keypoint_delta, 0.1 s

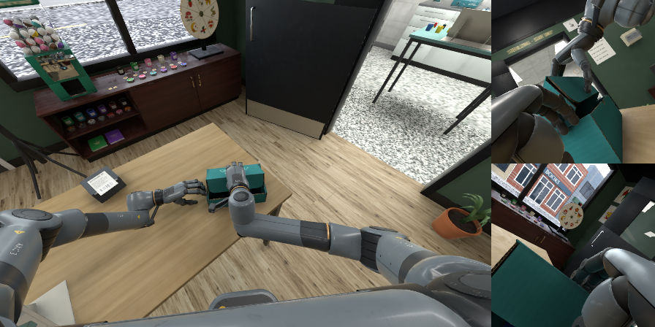R -51 594 412, -6 89 46, -12 -46 88, 55, tips 16 8 123, 26 79 125, 6 81 125, -16 81 121. L -194 672 375, 70 68 19, -63 73 -27, 51, tips 16 -14 123, 27 -83 125, 6 -79 124, -16 -81 121. Base. Head -6 50. Camera 736, 0 77 64, 100 0 0

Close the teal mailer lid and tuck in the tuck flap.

R502507498495492520500504490t501507500i500495500m500498500r500499500 L507507501504493502487516494t500500500i499509500m500500500r500500500 B500500500
